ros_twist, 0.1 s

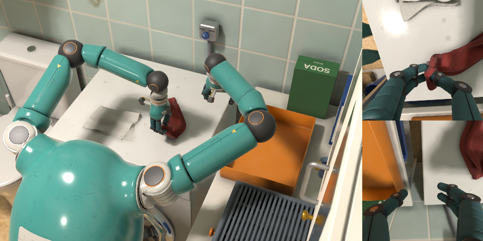R 585 -246 980, 31 0 -95, 0 100 0, 60, tips 0 -39 146, 12 38 147, -12 38 146. L 416 -79 920, -1 0 -100, 99 -15 -1, 0, tips 0 18 143, 12 2 144, -12 3 144. Base. Camera -610 -613 2181, 63 28 -72, 38 -93 -3

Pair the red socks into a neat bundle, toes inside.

right_twist: {linear: {x: 0.000, y: 0.000, z: 0.000}, angular: {x: 0.00, y: 0.00, z: 0.00}}
right_gripper: {position: 0.060}
right_thumb: {thumb_x: 0.000, thumb_y: 0.000, thumb_z: 0.000}
right_index: {index_x: 0.000, index_y: 0.000, index_z: 0.000}
right_middle: {middle_x: 0.000, middle_y: 0.000, middle_z: 0.000}
left_twist: {linear: {x: 0.093, y: -0.010, z: 0.018}, angular: {x: -0.05, y: 0.82, z: 0.71}}
left_gripper: {position: 0.000}
left_thumb: {thumb_x: 0.000, thumb_y: 0.000, thumb_z: 0.000}
left_index: {index_x: 0.000, index_y: 0.000, index_z: 0.000}
left_middle: {middle_x: 0.000, middle_y: 0.000, middle_z: 0.000}
cmd_vel: {linear: {x: 0.000, y: 0.000}, angular: {z: 0.00}}
